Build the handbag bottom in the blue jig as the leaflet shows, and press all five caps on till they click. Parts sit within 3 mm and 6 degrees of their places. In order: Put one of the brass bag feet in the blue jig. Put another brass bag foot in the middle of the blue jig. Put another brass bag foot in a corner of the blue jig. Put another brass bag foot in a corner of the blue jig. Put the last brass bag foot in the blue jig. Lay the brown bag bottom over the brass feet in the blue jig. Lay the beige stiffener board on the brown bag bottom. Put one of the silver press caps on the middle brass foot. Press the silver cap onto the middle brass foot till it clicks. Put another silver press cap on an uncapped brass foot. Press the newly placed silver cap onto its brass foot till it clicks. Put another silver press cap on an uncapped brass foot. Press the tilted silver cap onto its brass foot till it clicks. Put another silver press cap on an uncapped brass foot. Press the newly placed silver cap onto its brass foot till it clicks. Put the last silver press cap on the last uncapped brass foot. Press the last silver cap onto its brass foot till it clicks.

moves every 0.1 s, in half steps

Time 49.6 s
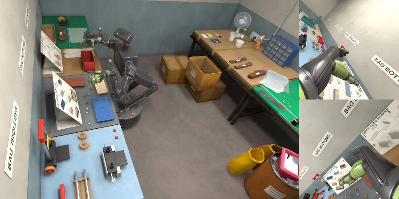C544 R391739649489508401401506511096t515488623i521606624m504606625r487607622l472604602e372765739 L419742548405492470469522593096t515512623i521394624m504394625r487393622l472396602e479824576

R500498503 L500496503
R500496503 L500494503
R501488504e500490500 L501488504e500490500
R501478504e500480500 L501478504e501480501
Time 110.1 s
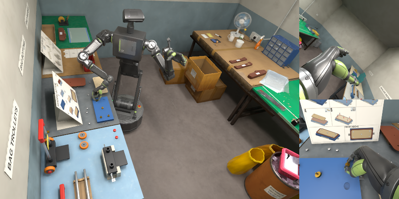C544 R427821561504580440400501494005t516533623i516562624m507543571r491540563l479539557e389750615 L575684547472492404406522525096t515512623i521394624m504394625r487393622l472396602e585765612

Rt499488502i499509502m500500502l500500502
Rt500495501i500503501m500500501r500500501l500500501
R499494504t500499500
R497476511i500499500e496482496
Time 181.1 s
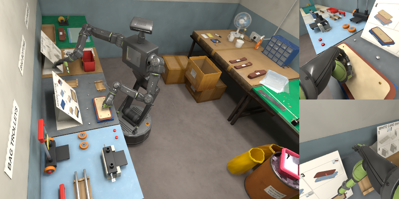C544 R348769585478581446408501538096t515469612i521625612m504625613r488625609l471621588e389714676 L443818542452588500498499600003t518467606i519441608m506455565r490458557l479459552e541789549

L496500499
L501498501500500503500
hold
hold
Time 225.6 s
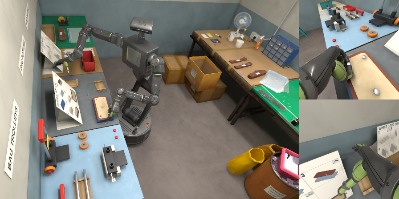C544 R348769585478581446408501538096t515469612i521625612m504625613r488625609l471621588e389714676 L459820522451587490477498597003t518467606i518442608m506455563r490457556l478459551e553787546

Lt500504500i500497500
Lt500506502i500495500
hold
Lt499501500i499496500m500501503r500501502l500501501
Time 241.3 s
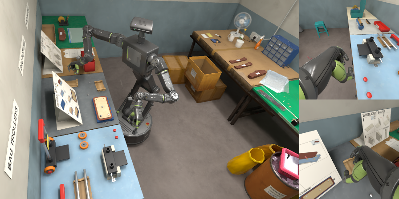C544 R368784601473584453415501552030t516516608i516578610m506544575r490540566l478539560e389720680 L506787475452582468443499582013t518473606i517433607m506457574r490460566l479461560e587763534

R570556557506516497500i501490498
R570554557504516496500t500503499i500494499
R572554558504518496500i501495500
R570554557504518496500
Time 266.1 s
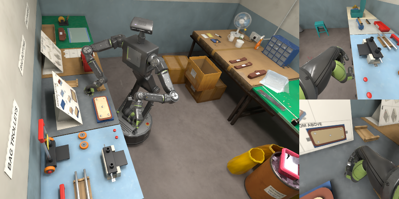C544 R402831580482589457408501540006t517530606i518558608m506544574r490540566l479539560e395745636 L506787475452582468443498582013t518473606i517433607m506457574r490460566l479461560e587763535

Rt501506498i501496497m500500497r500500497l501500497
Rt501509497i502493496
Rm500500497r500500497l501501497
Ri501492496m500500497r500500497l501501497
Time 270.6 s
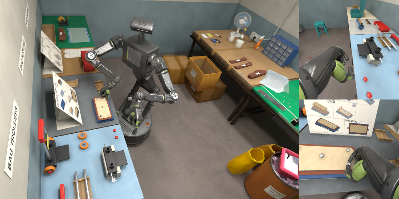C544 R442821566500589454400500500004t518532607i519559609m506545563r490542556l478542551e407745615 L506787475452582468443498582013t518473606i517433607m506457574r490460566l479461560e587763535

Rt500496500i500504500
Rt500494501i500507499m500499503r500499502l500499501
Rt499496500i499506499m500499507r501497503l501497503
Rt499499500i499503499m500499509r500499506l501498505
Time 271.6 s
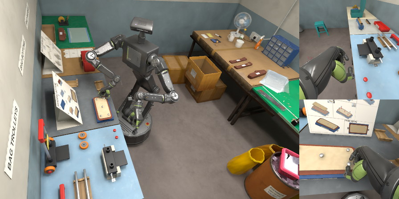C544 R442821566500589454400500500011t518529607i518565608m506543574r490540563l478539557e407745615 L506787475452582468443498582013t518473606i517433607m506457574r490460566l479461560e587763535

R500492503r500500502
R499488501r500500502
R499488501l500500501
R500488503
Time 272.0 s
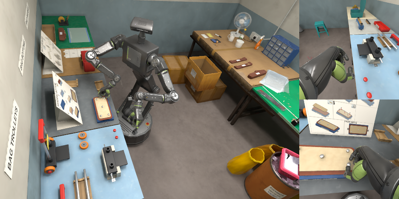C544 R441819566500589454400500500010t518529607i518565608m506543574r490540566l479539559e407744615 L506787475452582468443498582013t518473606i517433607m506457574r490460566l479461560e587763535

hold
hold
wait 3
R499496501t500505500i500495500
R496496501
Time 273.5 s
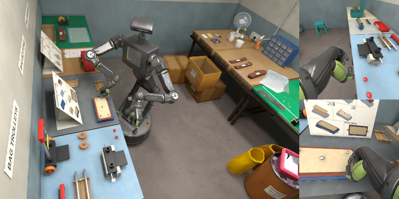C544 R441818565500589454400500500002t517531607i519553608m506543574r490540566l479539559e406743615 L506787475452582468443498582013t518473606i517433607m506457574r490460566l479461560e587763535

R500508503t500505500i500498500m500500501r500501500l501500500
R500510503t500504501
R499512504t500503502m500500501r500500501l500500501
R499518504t499503501
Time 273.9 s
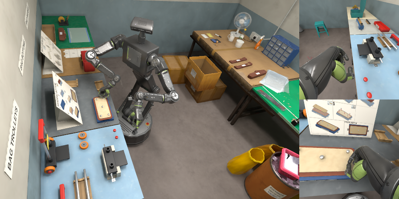C544 R441819565500589454400500500000t518537605i519551607m506543574r490541566l479539559e406744615 L507787475452582468443498582013t518473606i517433607m506457574r490460566l479461560e587763535

R499522504t499502501
R499524504
R499528507t499502502 L499498501
R499530507
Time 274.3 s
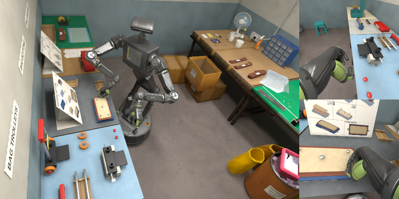C544 R441820565500588453400500500000t519538604i519552606m506543574r490540566l478539560e407745616 L507787475452582468444498583013t518473606i517433607m506457574r490460566l479461560e587763534

R499532507t499500501i500499500m500500499r500500499l501500499
Rt499502500i501496499m500500497r500500497l501500497
R499532507t499505499i501494498
Rm500500497r500500497
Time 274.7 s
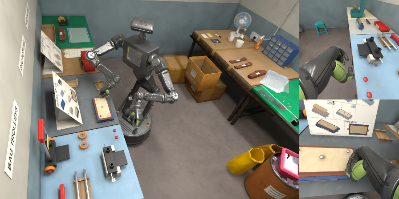C544 R441820565500588453400500500000t520539602i520551604m506543572r490540564l479539558e407745616 L507787475452582468443498582013t518473606i517433607m506457574r490460566l479461560e587763534

Ri500495500m500500497r500500497l501500497
R499528507t498505500m500500497r500500497
R500520506
R500510506m500500497r500500497l500500498
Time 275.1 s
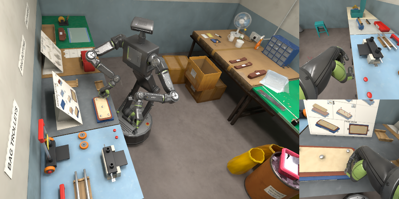C544 R441820565500588453400500500000t520538603i520551605m507543569r490540561l479539555e406745616 L507787475452582468443498582013t518473606i517433607m506457574r490460566l479461560e587763534

R499502504
R499498504
R501498504t499506498i501495498m500500497r500501498l500501498
R501498504
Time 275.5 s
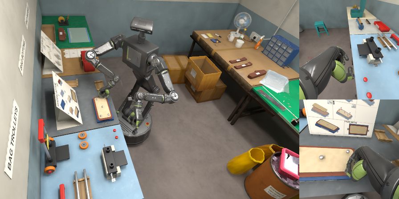C544 R440820565500589454400500500000t519539605i520550606m507543566r490540559l479539553e406744616 L506787475452582468443498582013t518473606i517433607m506457574r490460566l479461560e587763534

Rt499507497i501494497m500500497
Rm500501498r499501499l500501499
Rt499507497
Rm500501499r499501499l500501499
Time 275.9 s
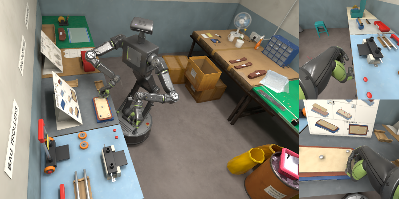C544 R441820565500589454400500500000t519539605i521550607m507545563r490541557l478541551e406744615 L506787475452582468443498582013t518473606i517433607m506457574r490460566l479461560e587763535

Rr500501499l500501499
R500498503t499506497l500501500
R500494503t499501500i499500499m500499504r500500502l500500502
Rt498493502i498510501m500498508r500499506l501498507
R499494501t499488502i498516501m500499507r500497507l501498505
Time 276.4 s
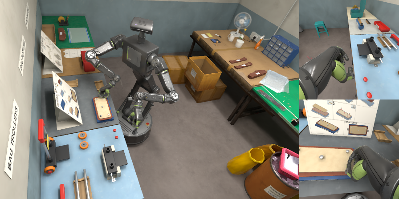C544 R441819565500589454400500500000t518536606i519555607m507543568r490541560l478540555e406744615 L506787475452582468443498582013t518473606i517433607m506457574r490460566l479461560e587763535

Ri497514501m500500506r500499507l500499503
Rt500494500i498508500m500501505l500500502
R501500501t500499499i499502500r500500502
R503504503r500500501
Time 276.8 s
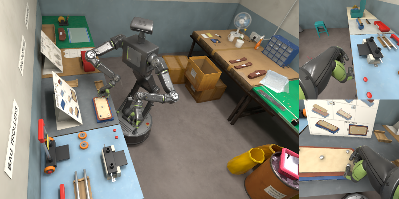C544 R441819565500589454400500500012t517528607i517566608m507544574r490540565l478540558e406744615 L506787475452582468443498582013t518473606i517433607m506457574r490460566l479461560e587763535

R504506501r500500501l500500502
R506508503
R506506503
R503504503l501499501
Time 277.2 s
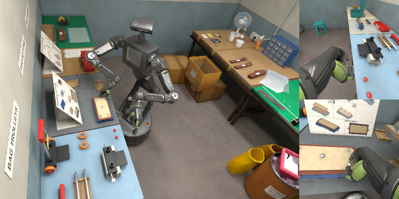C544 R442821565500589454400500500011t517528606i517566608m507544574r490540566l478540559e407745615 L506787475452582468443498582013t518473606i517433607m506457574r490460566l479461560e587763535

R503502503
hold
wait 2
R497500503t500505500i500495500
R497502503
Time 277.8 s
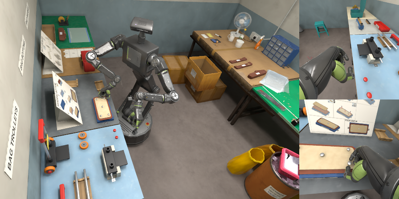C544 R442821565500589454400500500010t517529606i517565608m507544574r490540566l479539560e408745615 L506787475452582468443498582013t518473606i517433607m506457574r490460566l479461560e587763535

Ri501495500
Ri501495500
Rt500501500i500499500
Rt500498499i500499499
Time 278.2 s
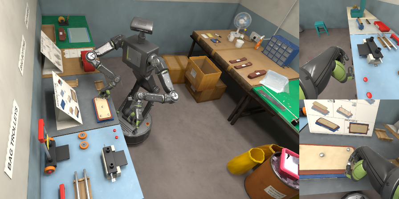C544 R442822565500589454400500500004t517533607i518560608m507544574r490540566l479539560e408746615 L506787475452582468443498582013t518473606i517433607m506457574r490460566l479461560e587763535

Rt500501499i500497498m500500498r500500498l500501498
Rt501503498i501494497m500500497r500500497l501500497
R500496503t501504498
R500494503t500505498i501493498m500500497r500500497l501500497
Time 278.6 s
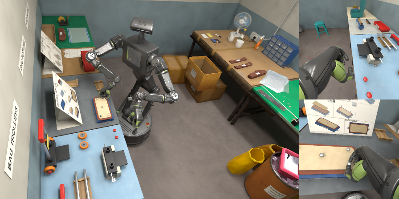C544 R442821565500589454400500500004t518533606i518559607m507544572r490540564l479539557e408746615 L506787475452582468443498582013t518473606i517433607m506457574r490460566l479461560e587763535

R500490503t500505498i501493497m500500497r500500497
R500490503t500505498m500500497l500500498
Rt500503499i501495497m500500497r500500497l500500498
R500496503t500502499i501496498m500500497l500500498
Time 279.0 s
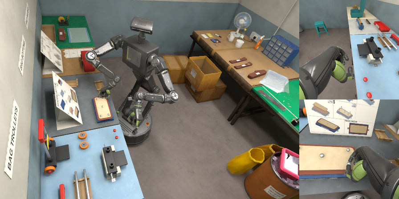C544 R442820565500589454400500500003t518533606i518559608m507544568r490540561l479539555e407745615 L506787475452582468443498582013t518473606i517433607m506457574r490460566l479461560e587763535

Rr500501498l500501499
hold
Rr500502500l500501500
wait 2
R500500503
R500504503
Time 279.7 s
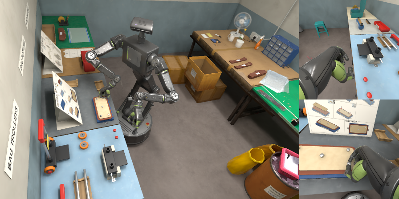C544 R442820565500589454400500500003t518533606i518559608m507544566r490541559l479540554e407745615 L506787475452582468443498582013t518473606i517433607m506457574r490460566l479461560e587763535

R500506503
R500504503
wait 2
Rt500501500i500498499
Rt500500501i500499500
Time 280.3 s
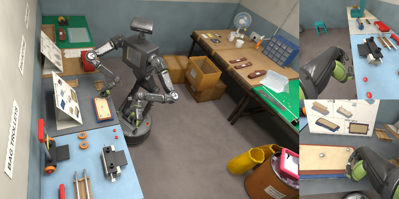C544 R442821565500589454400500500004t518533606i518559608m507544566r490541559l479540554e407746615 L506787475452582468443498582013t518473606i517433607m506457574r490460566l479461560e587763535

Rt500498500i500502500
Rt500496500i500504500
Rt499490499i499512499m500500502r500500502l500500501
Rt498481504i497522501m500500505l500499504
Rt498486503i497517502m500500506
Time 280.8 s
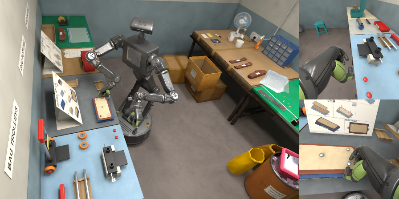C544 R442822565500589454400500500019t517523607i517571608m507544568r490541561l478540555e408746615 L506787475452582468443498582013t518473606i517433607m506457574r490460566l479461560e587763535

Rt499490502i498511502m499500505r500500502l500499504
Rt499497500i498506502m499500504
Ri498506502r499500502
Rr499500502l501500501
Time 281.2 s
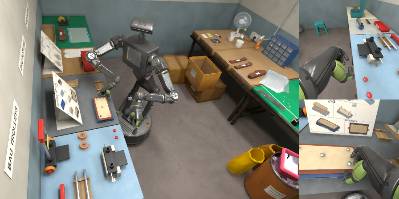C544 R442821565500589454400500500033t515513609i516579609m506544574r490541563l478539559e408745615 L507787475452582468443498582013t518473606i517433607m506457574r490460566l479461560e587763535

hold
Ri499505502r500500502
hold
R497490506r500499501
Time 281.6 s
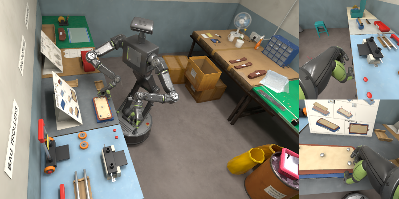C544 R442821565500589454400500500034t515513609i515581610m506544574r490541565l479539559e408745615 L507787475452582468443498582013t518473606i517433607m506457574r490460566l479461560e587763535

R499468510i499505502r500499501
R499444510i500501500
R500424506i500497499
R500424500e489448497
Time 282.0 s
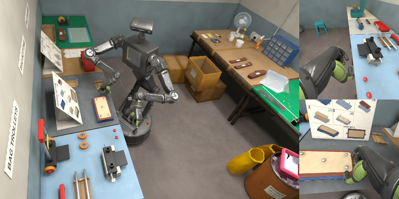C544 R442808567500589454400500500035t515513609i515583611m506544574r490540566l479539559e405739615 L506787475452582468444498582013t518473606i517433607m506457574r490460566l479461560e587763535

R501438496i500497499e498442487
R500462494e505456486
R500484497i500499500
hold
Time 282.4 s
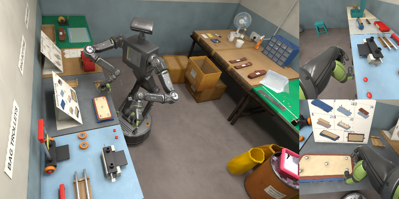C544 R442802565500589454400500500034t515513609i515581610m506544574r490540566l479539559e405730614 L507788475452582468443498582013t518473606i517433607m506457574r490460566l479461560e587763534

hold
hold
hold
R500498503
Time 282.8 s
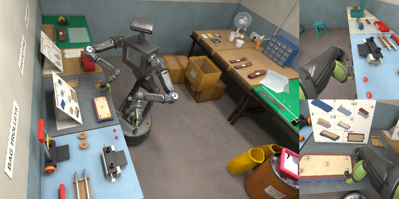C544 R442802565500589454400500500034t515513609i515580610m506544574r490540566l479539559e405730614 L506787475452582468443498582013t518473606i517433607m506457574r490460566l479461560e587763534

hold
hold
hold
hold
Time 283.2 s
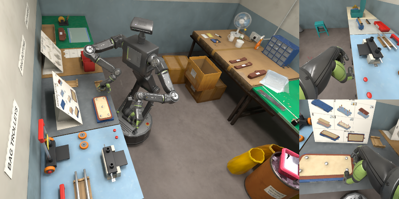C544 R442802565500589454400500500034t515513609i515580610m506544574r490540566l479539559e405730614 L506787475452582468443498582013t518473606i517433607m506457574r490460566l479461560e587763534

done
